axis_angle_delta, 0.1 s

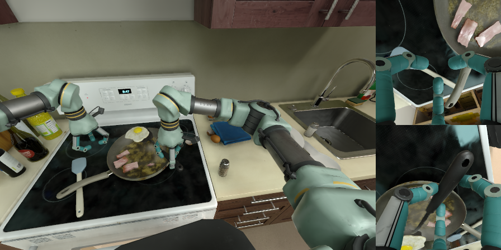R 466 -56 188, -7 5 -100, -42 90 8, 44, tips 0 -8 145, 33 24 147, -32 24 148. L 617 244 187, 0 0 -100, -13 -99 0, 34, tips 0 25 133, 21 -12 133, -22 -13 132. Base. Head -15 40. Camera 110 -22 648, 74 -20 -65, -27 -96 0

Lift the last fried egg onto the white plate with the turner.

right position: -0.1 -0.6 0.2; rotation: 0.41 -0.06 -0.91 1.1; gripper: 2.9; thumb: 0.0 2.3 -1.4; index: -0.1 -1.7 -0.2; middle: 0.2 -1.8 -0.3
left position: -0.2 -0.5 -0.2; rotation: -0.02 0.03 1.00 2.0; gripper: 3.4; thumb: 0.0 0.0 0.0; index: 0.0 0.0 0.0; middle: 0.0 0.0 0.0
base: 0.0 0.0 0.0
head: 0.0 -0.1
